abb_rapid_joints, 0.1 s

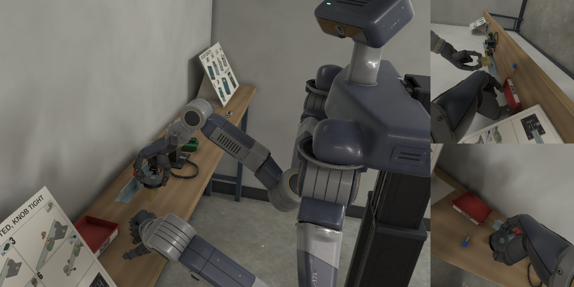R joints -73 65 58 91 -60 -82 -2, 515 35 166, 1 0 -100, 100 0 1, 43, tips 15 17 124, 24 75 125, 6 75 125, -10 42 56, -22 42 51. L joints 85 41 -73 110 79 -71 -96, 479 248 114, 71 0 -71, -2 100 -2, 20, tips 15 -22 124, 15 -71 125, 7 -44 74, -10 -40 66, -21 -39 59. Torso joints 595. Base. Camera 157 867 721, 20 -88 -44, -97 -24 5
T_ROB_R: MoveAbsJ [-72.9,64.8,58.0,90.9,-59.6,-81.6,-2.4], vmax, fine, tool0;
T_ROB_R: g_MoveTo 43.2;
T_ROB_R: Set_thumb [15.0,16.8,124.3];
T_ROB_R: Set_index [23.7,75.4,125.4];
T_ROB_R: Set_middle [6.0,74.7,125.0];
T_ROB_R: Set_ring [-10.3,42.1,55.9];
T_ROB_R: Set_little [-21.9,42.1,50.8];
T_ROB_L: MoveAbsJ [84.6,40.8,-72.7,110.0,78.7,-70.7,-95.9], vmax, fine, tool0;
T_ROB_L: g_MoveTo 19.9;
T_ROB_L: Set_thumb [15.0,-22.5,124.4];
T_ROB_L: Set_index [14.9,-71.1,125.5];
T_ROB_L: Set_middle [6.6,-43.8,74.3];
T_ROB_L: Set_ring [-9.8,-40.2,65.9];
T_ROB_L: Set_little [-21.1,-39.1,59.1];
Set_torso [595.3];
Set_base [0.0,0.0,0.0];

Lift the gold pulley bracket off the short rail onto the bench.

T_ROB_R: MoveAbsJ [-75.8,59.5,61.1,92.2,-56.8,-78.6,-0.3], vmax, fine, tool0;
T_ROB_R: g_MoveTo 28.6;
T_ROB_R: Set_thumb [16.8,38.1,120.2];
T_ROB_R: Set_index [22.5,63.2,123.3];
T_ROB_R: Set_middle [5.5,63.6,122.1];
T_ROB_R: Set_ring [-10.5,42.3,55.8];
T_ROB_R: Set_little [-21.3,41.2,51.4];
T_ROB_L: MoveAbsJ [84.6,40.8,-72.7,109.9,78.7,-70.6,-96.0], vmax, fine, tool0;
T_ROB_L: g_MoveTo 20.0;
T_ROB_L: Set_thumb [15.1,-22.4,124.4];
T_ROB_L: Set_index [14.8,-71.2,125.5];
T_ROB_L: Set_little [-21.7,-39.2,58.7];
